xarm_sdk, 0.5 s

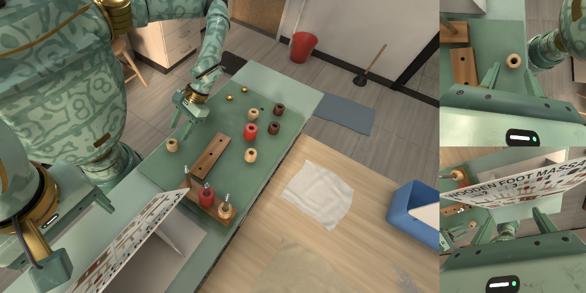R 476 -182 1191, 0 0 -100, 0 -100 0, 80. L 338 160 967, -14 -53 -83, -97 25 0, 52. Base. Camera 678 -137 1552, -29 47 -84, 82 58 4
right.set_servo_cartesian([475.6, -181.5, 1191.1, 180.0, 0.1, 0.0])
right.set_gripper_position(618)
left.set_servo_cartesian([338.1, 160.1, 967.3, 179.8, -33.5, -104.6])
left.set_gripper_position(400)
base.move(0.0, 0.0, 0.0)

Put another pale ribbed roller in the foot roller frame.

right.set_servo_cartesian([475.7, -181.7, 1191.0, 180.0, 0.0, 0.0])
left.set_servo_cartesian([328.8, 133.5, 919.6, 179.8, -33.5, -104.6])
base.move(0.2, -0.1, 0.0)
